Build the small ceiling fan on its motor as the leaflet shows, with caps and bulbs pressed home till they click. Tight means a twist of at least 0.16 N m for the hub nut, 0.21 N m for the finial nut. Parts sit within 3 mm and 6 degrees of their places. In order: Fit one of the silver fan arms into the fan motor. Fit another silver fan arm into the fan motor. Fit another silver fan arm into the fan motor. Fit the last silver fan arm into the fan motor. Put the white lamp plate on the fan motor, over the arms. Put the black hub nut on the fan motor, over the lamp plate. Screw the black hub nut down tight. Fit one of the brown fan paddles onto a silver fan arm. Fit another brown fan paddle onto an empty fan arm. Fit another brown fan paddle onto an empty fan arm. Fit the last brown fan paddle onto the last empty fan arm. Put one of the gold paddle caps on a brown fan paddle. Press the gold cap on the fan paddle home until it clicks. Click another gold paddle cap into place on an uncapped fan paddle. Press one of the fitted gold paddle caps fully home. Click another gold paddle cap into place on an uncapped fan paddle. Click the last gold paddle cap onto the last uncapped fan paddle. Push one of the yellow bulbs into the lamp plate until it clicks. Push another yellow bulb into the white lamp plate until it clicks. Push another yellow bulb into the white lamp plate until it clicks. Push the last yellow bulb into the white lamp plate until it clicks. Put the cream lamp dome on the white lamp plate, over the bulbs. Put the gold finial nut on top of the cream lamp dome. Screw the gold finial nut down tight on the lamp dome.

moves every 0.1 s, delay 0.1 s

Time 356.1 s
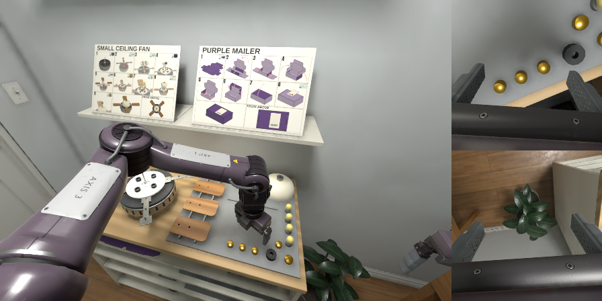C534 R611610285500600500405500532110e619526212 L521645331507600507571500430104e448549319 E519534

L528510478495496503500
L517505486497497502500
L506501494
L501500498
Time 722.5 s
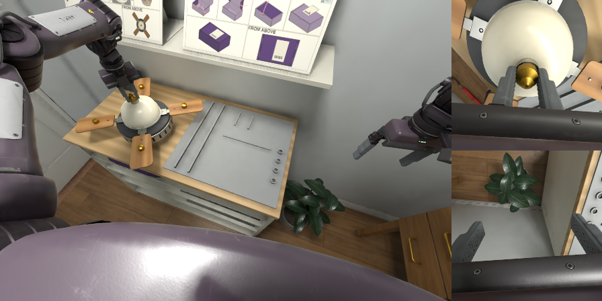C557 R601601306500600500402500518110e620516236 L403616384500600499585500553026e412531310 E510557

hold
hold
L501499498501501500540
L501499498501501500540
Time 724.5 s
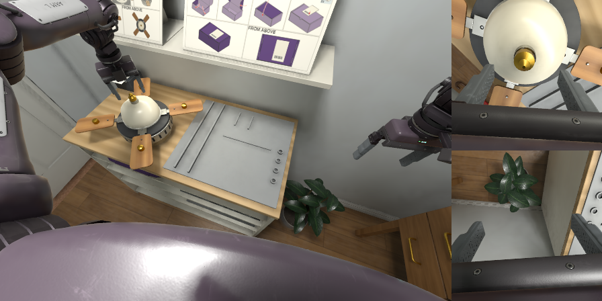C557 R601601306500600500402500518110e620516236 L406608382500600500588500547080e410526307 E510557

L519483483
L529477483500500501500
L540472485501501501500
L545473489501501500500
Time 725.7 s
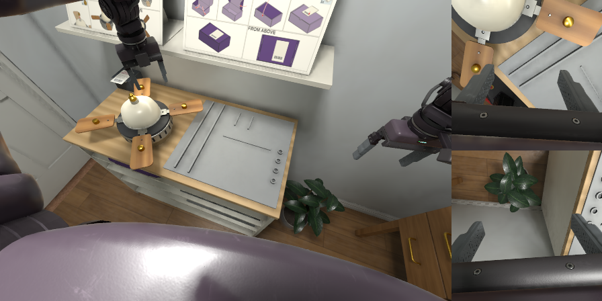C557 R601601306500600500402500518110e620516236 L434591374500600500589500547080e411513303 E510557

hold
L500500500
hold
hold
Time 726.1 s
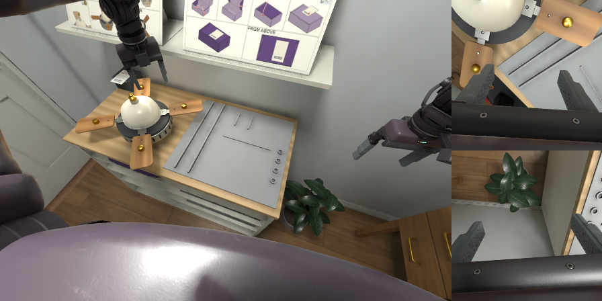C557 R601601306500600500402500518110e620516236 L434591374500600500589500547080e411513303 E510557

hold
hold
hold
hold
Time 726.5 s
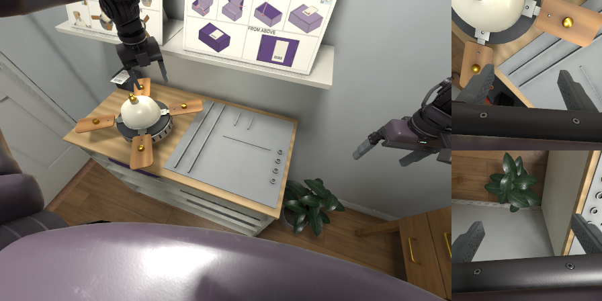C557 R601601306500600500402500518110e620516236 L434591374500600500589500547080e411513303 E510557

hold
hold
hold
hold
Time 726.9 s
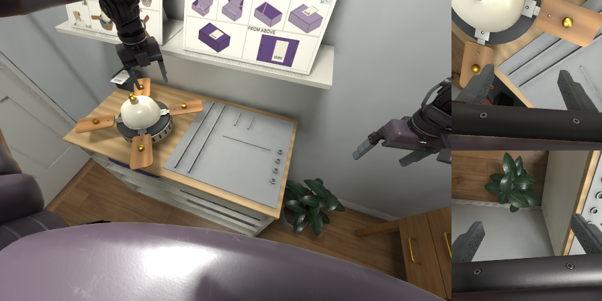C557 R601601306500600500402500518110e620516236 L434591374500600500589500547080e411513303 E510557

done
